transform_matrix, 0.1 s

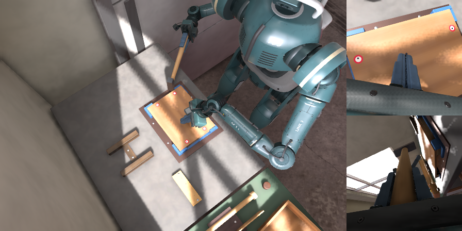R 229 -309 123, 80 60 -2, -13 14 -98, 29. L 441 -21 79, 51 -35 -79, -53 -85 4, 1. Base. Camera 695 342 1185, -19 -34 -92, -81 59 -5
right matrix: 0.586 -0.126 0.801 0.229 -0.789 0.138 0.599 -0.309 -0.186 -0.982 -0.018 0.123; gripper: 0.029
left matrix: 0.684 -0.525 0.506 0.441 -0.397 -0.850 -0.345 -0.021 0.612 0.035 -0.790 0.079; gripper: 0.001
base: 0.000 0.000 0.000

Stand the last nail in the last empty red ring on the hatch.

right matrix: 0.583 -0.106 0.806 0.228 -0.790 0.157 0.592 -0.309 -0.189 -0.982 0.008 0.122; gripper: 0.000
left matrix: 0.611 -0.619 0.493 0.415 -0.458 -0.785 -0.418 -0.066 0.645 0.030 -0.763 0.079; gripper: 0.000
